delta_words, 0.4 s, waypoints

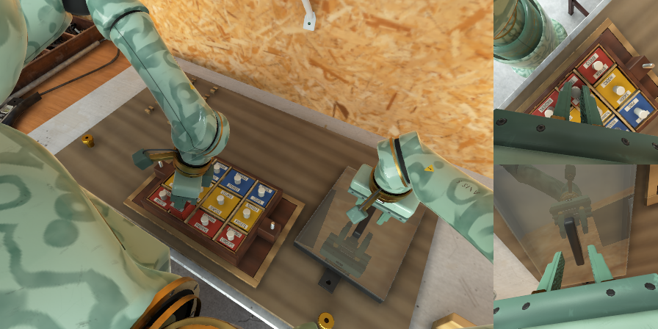R 260 557 323, 11 98 15, -79 0 61, 38. L -138 541 347, -31 95 0, -1 0 100, 15. Base. Camera 639, 0 78 63, 100 0 0

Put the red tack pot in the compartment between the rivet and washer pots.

R right 0 L right 1 down 27 tipaway 0 close 6 B500500500
